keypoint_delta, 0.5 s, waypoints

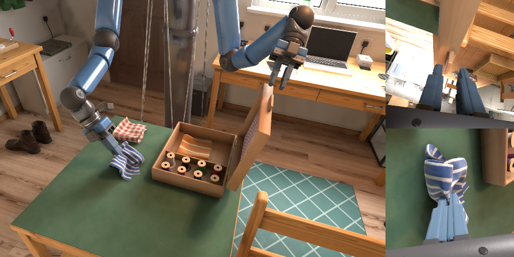R -220 620 637, 56 81 -16, 78 -58 -22, 3. L 280 334 669, -31 68 -67, 95 17 -27, 22. Base. Camera 1465, 5 62 79, 100 -8 0

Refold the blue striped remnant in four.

R461527510511494498516486497 L500500500500500500500500500 B500500500
